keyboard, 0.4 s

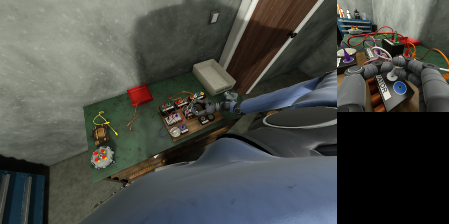R 169 837 554, -97 24 11, 11 -2 99, 0, tips 0 -11 158, 15 7 158, -15 14 161. Base. Head -24 58. Camera 1744, 0 85 53, 100 0 0

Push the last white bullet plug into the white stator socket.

> d1 f10 s1
